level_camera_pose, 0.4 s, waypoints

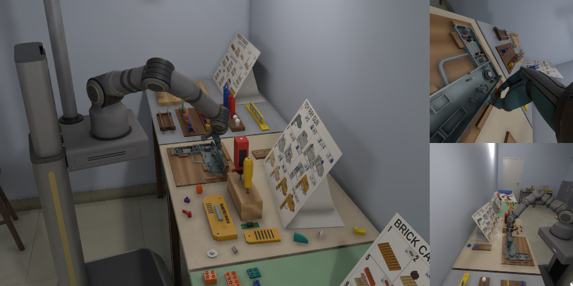R 8 844 1595, 20 97 15, -32 -8 94, 7, tips 13 25 105, 13 53 106, 6 37 57. Base. Camera 901, 0 46 89, 100 1 0
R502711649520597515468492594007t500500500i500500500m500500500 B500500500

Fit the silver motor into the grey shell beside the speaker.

R498711652488599502460493591000t500507498i501493498
